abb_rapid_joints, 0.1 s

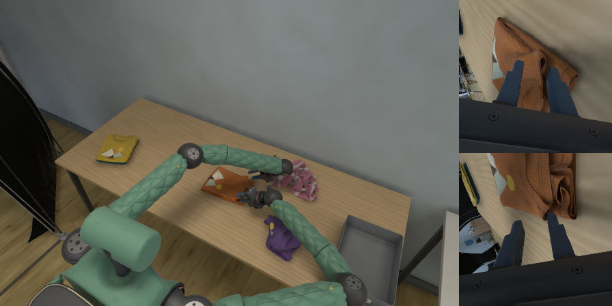R joints 85 51 -94 111 -58 37 34, 733 -58 61, 3 83 -56, 11 -56 -82, 30. L joints 102 -7 -128 55 98 -113 -124, 902 -36 60, -12 79 -61, 3 -61 -79, 30. Torso joints 531. Base. Camera -142 -496 1332, 62 36 -70, 51 -86 1
T_ROB_R: MoveAbsJ [85.1,50.9,-94.3,110.8,-57.9,37.4,34.1], vmax, fine, tool0;
T_ROB_R: g_MoveTo 29.7;
T_ROB_L: MoveAbsJ [102.1,-6.9,-127.5,55.0,98.2,-113.1,-124.2], vmax, fine, tool0;
T_ROB_L: g_MoveTo 30.3;
Set_torso [531.1];
Set_base [0.0,0.0,0.0];

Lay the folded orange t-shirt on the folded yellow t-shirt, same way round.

T_ROB_R: MoveAbsJ [87.3,50.3,-95.9,111.0,-60.2,38.2,36.9], vmax, fine, tool0;
T_ROB_L: MoveAbsJ [102.5,-5.6,-126.1,56.3,98.8,-111.8,-123.7], vmax, fine, tool0;
Set_base [0.0,0.1,0.0];
